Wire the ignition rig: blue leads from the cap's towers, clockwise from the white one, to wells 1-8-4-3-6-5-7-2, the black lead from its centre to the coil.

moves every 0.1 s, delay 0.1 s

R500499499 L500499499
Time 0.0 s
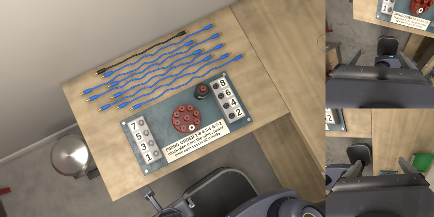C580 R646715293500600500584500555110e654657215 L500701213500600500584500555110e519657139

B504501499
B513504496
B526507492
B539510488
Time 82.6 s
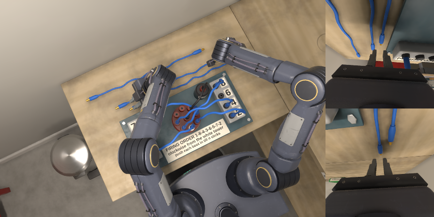C580 R579772355554580526456500590019e598681299 L467772301446580473544500410019e482682252

hold
hold
R500499498
L500500499
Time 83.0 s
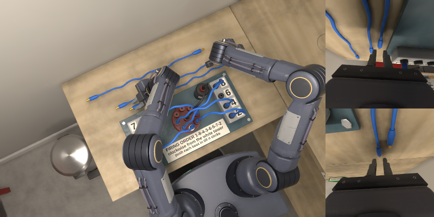C580 R579774355555579527456500590019e597682300 L467774300445579473545500410019e483683253

hold
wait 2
R499504499 L499504499
R498508499 L499508499500501501500
R499512499 L499513500
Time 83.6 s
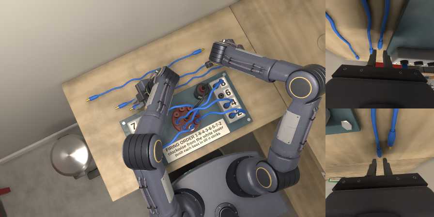C580 R578776355555579527456500590019e596683300 L467775300445579473544500410019e483684254

R500512499 L500514500
R500512499 L499512499
R500509499 L500509498
R500504499 L500505498
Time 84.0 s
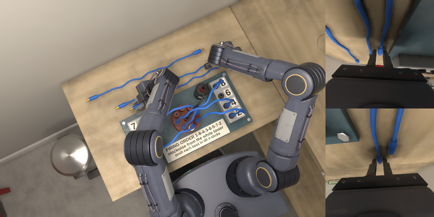C580 R578781355555579527456500590019e595685302 L467781301444579473544500410019e483687256

hold
hold
R499500499500500500481 L500500499500500500482
hold
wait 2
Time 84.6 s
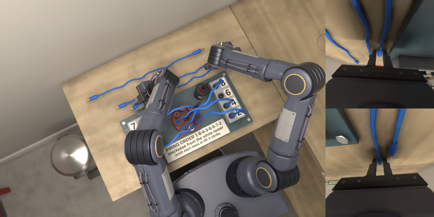C580 R578781355555579527456500590014e595686303 L467781301444578473544500410019e483687256

hold
hold
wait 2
R498489501499499504500 L498490502503500496500
R495480505497499507500 L494480506504499493500
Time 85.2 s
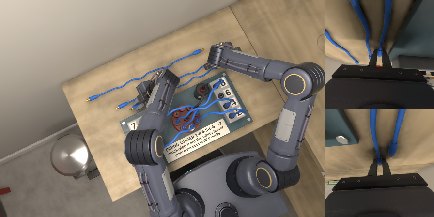C580 R578781355555579527456500590014e596685302 L467781301445579473544500410014e482686255

R484477516496497508500 L484476515504496492500
R474482523496495507500 L474479522504493493500
R467488515495493509500 L472484513505492491500
R468492499493492513500 L479488495507493488500
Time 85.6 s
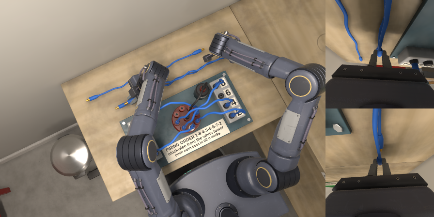C580 R570773363544586524451500587014e596685302 L459772308456586475550500413014e475686252

R473491486492493515500 L486487482510494487500
R477491480490494516500e518498497 L491487477510495486500
R479492477489495515500e519500498 L495488475510496486500
R480492476489495515500 L497489475510497485500
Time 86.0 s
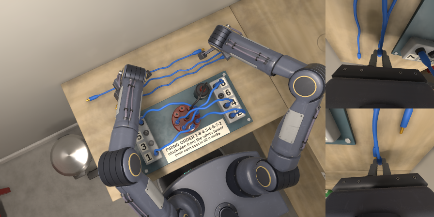C580 R559770357522596516443500582014e603684301 L454767301475596484557501418014e464677237

R479492475489494515500 L499489475510498486500
R479493475489494515500 L499489475509498486500
R478493475488494514500 L500489474510498486500
R476493475488493513500 L501490476510498486500
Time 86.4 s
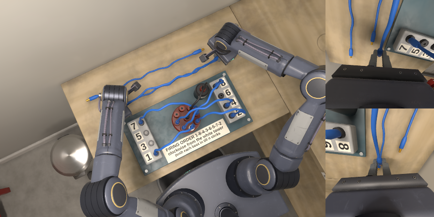C580 R550767347500600501436500577014e608684299 L453763290496600498560501420014e458670218

R473494476488492513500 L503490478510499486500
R469495476488491513500 L505491479510500486500
R466496476488491512500 L506492482510501486500
R463497475488490511500 L508493484510501486500
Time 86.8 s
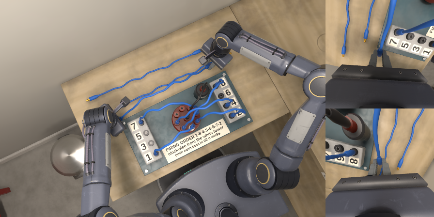C580 R540765338485598485428500570014e609687302 L454759283513598511561501421014e457667206

R461496476489489510500 L510494487510502487500
R459496474488488509500 L513495489510503487500
R460495473488487508500e476525517 L516495490509504487500
R462493470488486507500e474524515 L519495490509505487500
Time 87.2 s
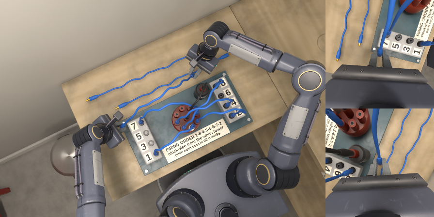C580 R521763326475589462417500555014e600697310 L459757277535590526558501419014e457666194

R469490468489487506500 L522494490508505488500
R475486464488487506500 L525494488508505488500
R483482459487488506500 L529494484508506487500
R491480455486488506500 L532494482507506487500
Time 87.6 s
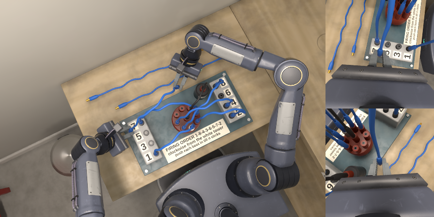C580 R508758312477578442407500538014e592703313 L469755272553578533552501415014e457665189

R500481452486489505500 L534498480507506488500
R506485452487490504500 L533503479506506488500
R507496465490493503500 L524510484504504491500
R505507480494496501500 L514515490502502495500
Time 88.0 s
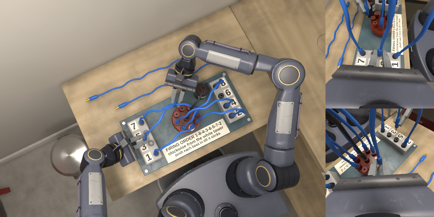C580 R508752293482564425403499523014e593705314 L482755264568564535545500411014e456666186

R503508492 L506511496
L503504498
hold
hold
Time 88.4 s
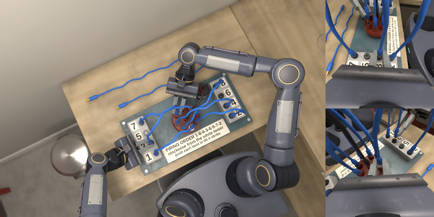C580 R509754290483561423402500521014e594707314 L484759263570562535544500410014e454667187

hold
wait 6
R502501499499499501500 L501500500
R502503499498499501500 L501501500501501499500
R501504499 L501503500e492506500
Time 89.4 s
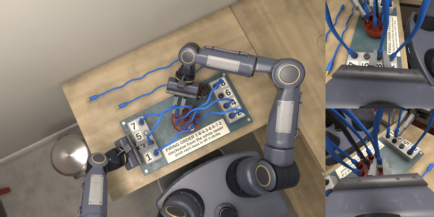C580 R509754290484561423402500521014e594707314 L484759263570562535544500410014e454667187

R501505499 L500505499500500500500
R501505499 L501506499
R501505500 L501505499
R501504500 L501504500
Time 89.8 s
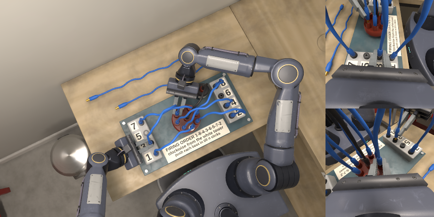C580 R509756290484560422402500520014e594709315 L485761263571561534544500410014e452669187

hold
hold
R501507500 L500506500
R501512500 L500511500
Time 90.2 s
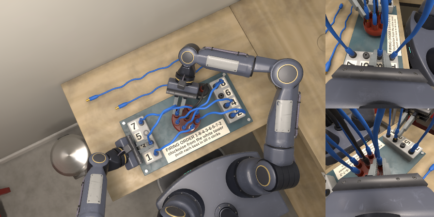C580 R509757290483559421402499520014e593709315 L485762263571561534544500410014e450670188

R501515499 L500513500
R501516499 L501514500
R501516499
R501511500
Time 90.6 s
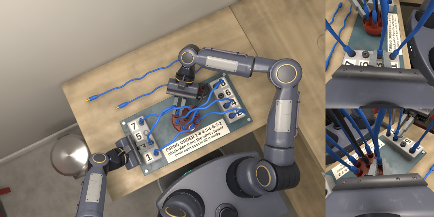C580 R509760290483558421402499520014e593711316 L485764263572560535543500410014e448672189

R501507500 L501507500
R501503500 L501503500
R501500500 L501500500
R501498500 L500498500
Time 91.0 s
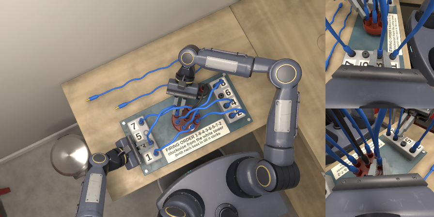C580 R509760290483559421402499520014e593711316 L485764263572560535544500410014e449672189

hold
hold
R501498500501500500510 L500498500500500500510
R501498500500500500505 L500498500500500500505
